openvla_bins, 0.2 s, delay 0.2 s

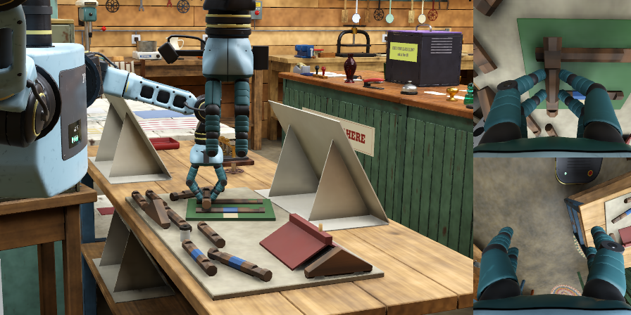R -13 -27 968, -1 98 20, 0 -20 98, 112, tips 19 -66 131, 19 66 131, -19 66 131, -19 -66 131. L -77 94 1834, -1 98 20, 100 0 3, 15, tips 19 16 130, 19 -15 130, -19 -15 130, -19 16 130. Base. Camera 516, 1 -98 -20

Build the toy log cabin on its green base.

128 128 128 128 128 128 255 128 128 128 128 128 128 128 128 128 128 128 128 128 130 128 128 128 128 1 128 128 128 128 128 128 128 128 128 128 128 128 128 128 128
